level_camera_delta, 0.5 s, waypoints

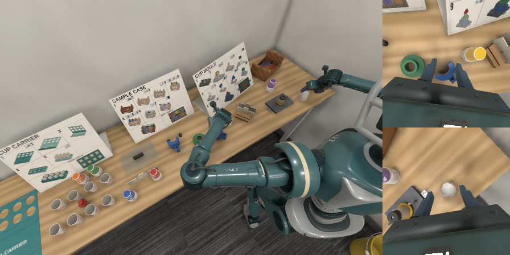R 656 854 746, 2 91 42, 100 -1 -2, 63. L 72 827 519, -7 91 41, 98 0 18, 45. Base. Camera 936, -7 85 52, 100 8 0

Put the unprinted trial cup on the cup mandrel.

R504541506500500500487 L500500500 B500500500
